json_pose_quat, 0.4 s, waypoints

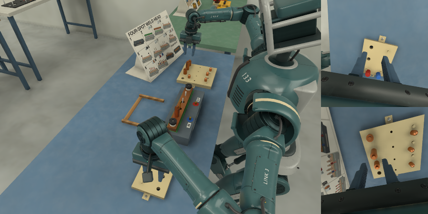R 423 -384 131, 0 0 -100, -100 0 0, 36. L 329 402 121, 0 1 -100, 100 1 0, 35. Base. Camera 184 723 736, 26 -69 -68, -94 -35 -1
{"right": {"position": [0.423, -0.384, 0.131], "rotation": [0.000, -0.707, 0.707, 0.003], "gripper": 0.036}, "left": {"position": [0.329, 0.402, 0.121], "rotation": [0.005, -0.705, -0.709, -0.003], "gripper": 0.035}, "base": [0.000, 0.000, 0.000]}

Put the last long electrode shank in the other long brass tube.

{"right": {"position": [0.424, -0.386, 0.062], "rotation": [0.000, -0.707, 0.707, 0.002]}}
